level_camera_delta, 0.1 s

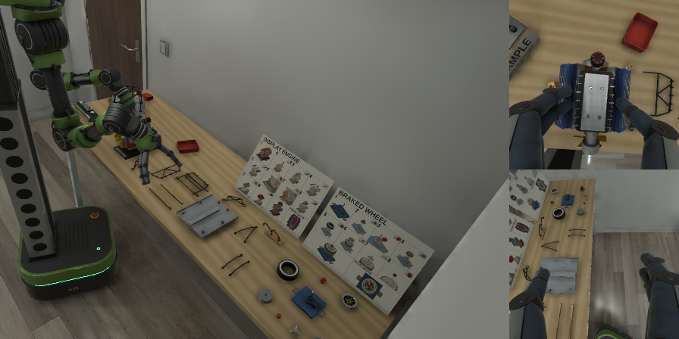R -195 813 1001, 50 77 -40, -62 0 -78, 126, tips 0 -75 146, 12 74 147, -12 74 147. L -444 970 1590, 26 93 26, 71 0 -71, 63, tips 0 41 146, 12 -39 146, -12 -39 146. Base. Camera 1153, 10 60 80, 99 -16 0

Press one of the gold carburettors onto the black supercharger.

R500500500t500500500i500500500m500500500 L483465520493494505488t500493499i500506500m500506500
